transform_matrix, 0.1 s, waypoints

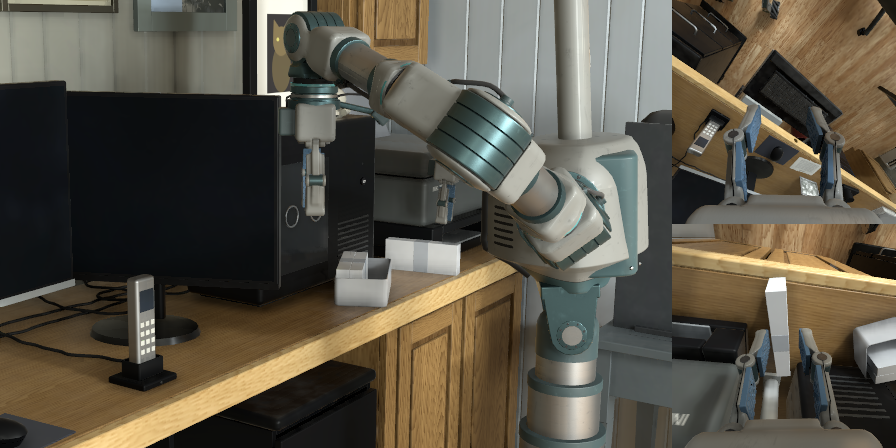R 213 -727 959, 7 -1 -100, 28 96 1, 33. L 382 303 1161, 0 0 -100, -21 98 0, 50. Base. Camera 195 1702 1405, 11 -98 -19, -99 -11 1
right matrix: -0.957 0.282 0.071 0.213 0.282 0.959 -0.014 -0.727 -0.073 0.007 -0.997 0.959; gripper: 0.033
left matrix: -0.977 -0.214 0.004 0.382 -0.214 0.977 0.003 0.303 -0.004 0.002 -1.000 1.161; gripper: 0.050
base: 0.000 0.000 0.000

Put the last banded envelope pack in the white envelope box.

right matrix: -0.956 0.285 0.069 0.221 0.284 0.959 -0.016 -0.730 -0.071 0.004 -0.997 0.952; gripper: 0.050
left matrix: -0.977 -0.214 0.003 0.383 -0.214 0.977 0.001 0.303 -0.004 0.001 -1.000 1.161
